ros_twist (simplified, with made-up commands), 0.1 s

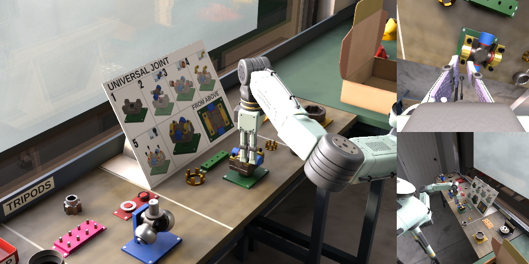R 631 -19 98, 0 0 -100, -18 -98 0, 17. Base. Camera 517 1250 876, 17 -86 -49, -98 -20 0

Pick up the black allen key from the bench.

twist: {linear: {x: 0.000, y: 0.000, z: 0.059}, angular: {x: 0.00, y: 0.00, z: 0.00}}
gripper: {position: 0.017}
cmd_vel: {linear: {x: 0.000, y: 0.000}, angular: {z: 0.00}}
